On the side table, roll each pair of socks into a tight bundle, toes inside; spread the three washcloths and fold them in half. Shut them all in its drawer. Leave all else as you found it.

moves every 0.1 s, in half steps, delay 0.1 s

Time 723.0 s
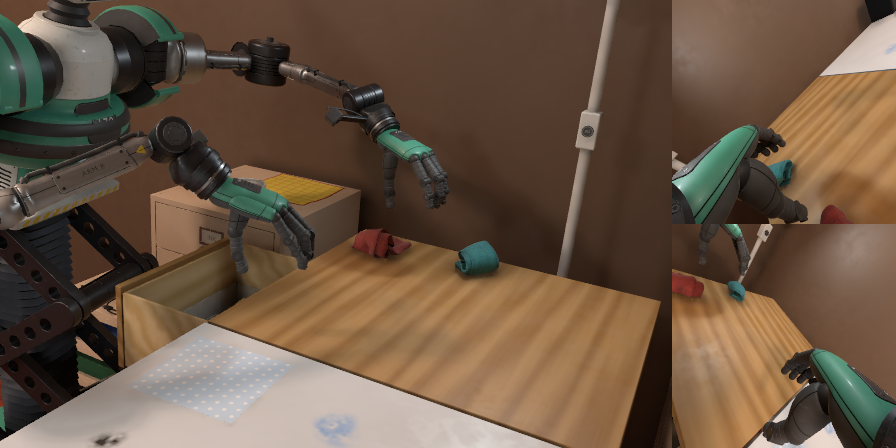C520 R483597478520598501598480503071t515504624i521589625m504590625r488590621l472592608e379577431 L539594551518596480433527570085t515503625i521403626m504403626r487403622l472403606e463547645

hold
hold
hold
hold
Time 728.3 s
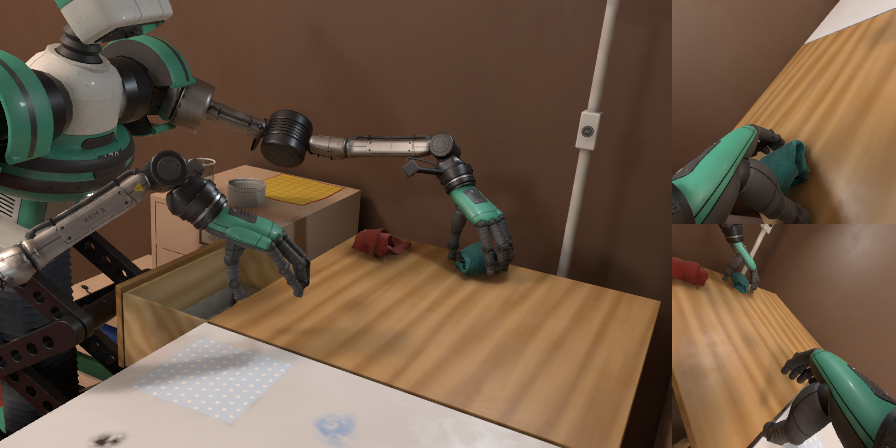C520 R481608478521598501598479503071t515504624i521589625m504590625r488590621l472592608e381600435 L570621550505599491445511583092t515507624i521401625m504400625r487399622l472400605e478581604

Lt500489502i500504501m500503501r500506500l500504502
L502500498t500486502i500505501m500504501
L502502498t500492501i500504501m500503501r500506500l500504502
L502504498t500492500i500503500m500502500
Lt500497500i500501500l500502501
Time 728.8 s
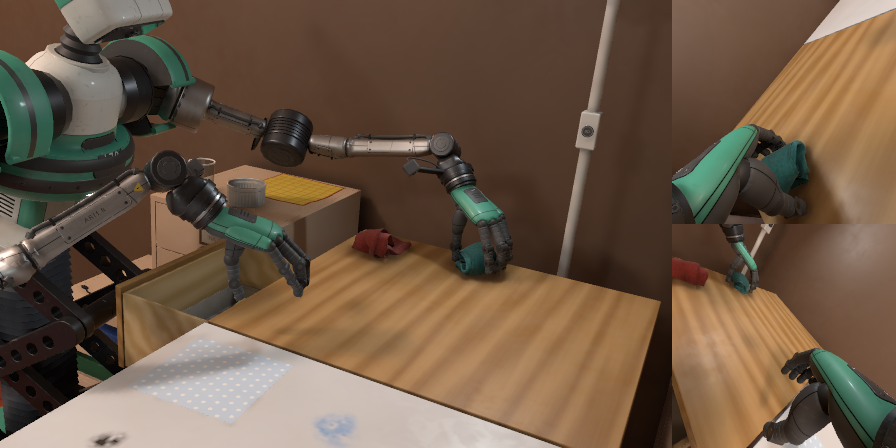C520 R481608478521598501598479503071t515504624i521589625m504590625r488590621l472592608e381600435 L570620550505599491445510583077t515497626i520406626m504405626r487405622l472404607e478581603

L502504498t500493500i500502500m500502500r500501500l500502501
Lt500496500i500501500r500502500l500502501
L502504498t500493500i500502500m500502500
Lt500497500r500502500l500502501
L502506498t500493500i500503500m500502500r500502500
L502506498498500498500t500496500i500501500r500502500l500502501
L502506498t500493500i500502500m500503500r500502500
L502506498t501496500r500502500l500502501
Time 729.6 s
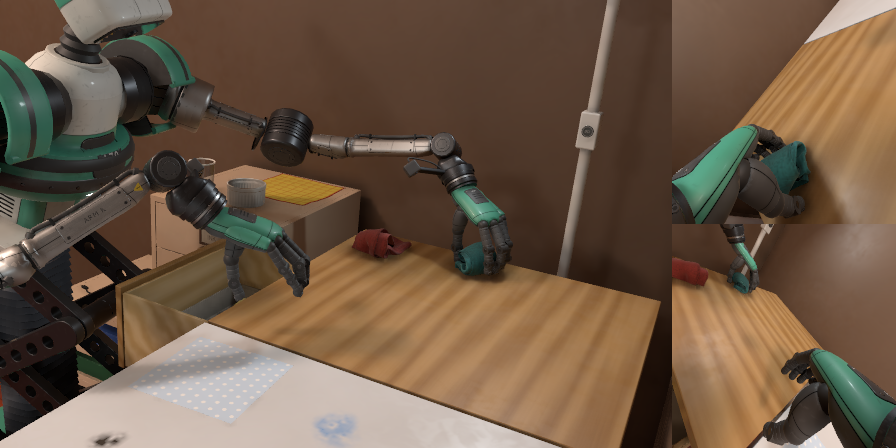C520 R481608478521598501598479503071t515504624i521589625m504590625r488590621l472592608e381600435 L571620550505599491445510583070t515494625i520410626m504408626r487410622l472409609e479580602

Lt501493500i500503500m500502500r500502500
L502506498t500495500i500501500r500502500l500502500
L502508498t501492499i500503499m500503499r500502500l500502500
Lt500495499i501501499r500503500
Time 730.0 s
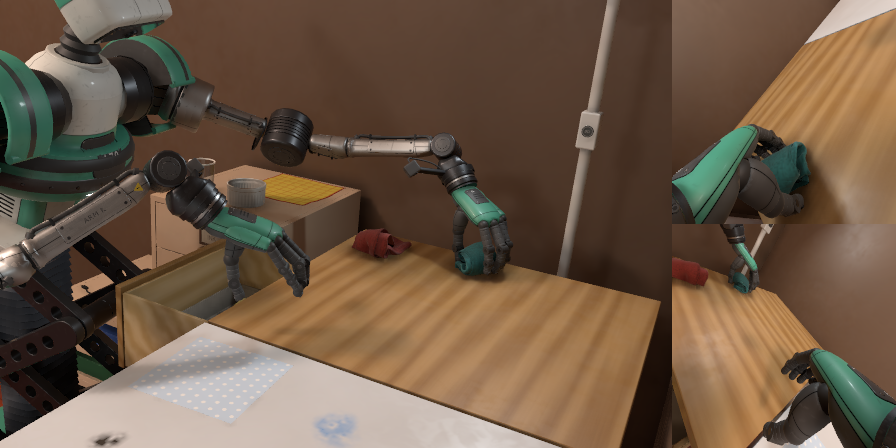C520 R481608478521598501598479503071t515504624i521589625m504590625r488590621l472592608e381600435 L571620549506599491445511583065t515491625i520413626m504411626r488413622l473413610e479580602

L502508498498500498500t501491499i500504499m500504499r500503500l500500499
Li500504500m500504500r500506500l499502499
L502506498t501490500i500506500m500505500l499502498
Lt500493500m500505500r500505500l499503498
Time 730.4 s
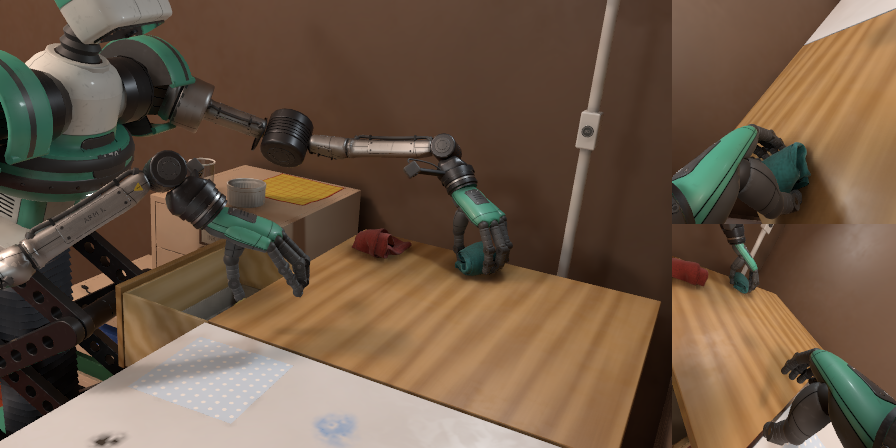C520 R481608478521598501598479503071t515504624i521589625m504590625r488590621l472592608e381600435 L571621549506599491445511583055t515486624i521417625m504416625r488418622l473418611e479580602

L502506498t500490499i500506499m500505500r500504500l500503499
Lt500490499i500506500m500505500r500505500l500504500
Lt500491499i500505500m500505500r500505500l500504500
Lt501493499i500505500m500505500r500505500l500504500
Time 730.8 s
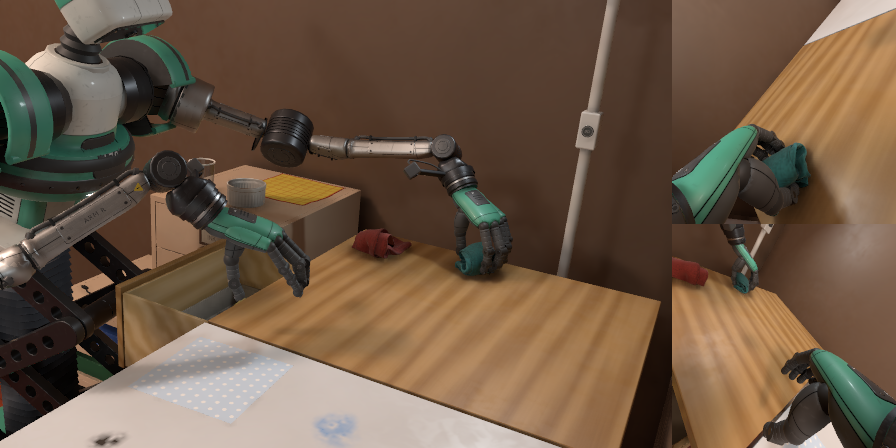C520 R481608478521598501598479503071t515504624i521589625m504590625r488590621l472592608e381600435 L571621549506599490445511583037t515476623i521425625m504423625r488425622l473423609e479580602

Lt501493499i500505499m500505500r500505500l500504500
Li500505499m500505499r500504500l500504500
Lt500495500m500504500r500504500l500504500
Lt500496500i500503500m500503500r500503500l500504500
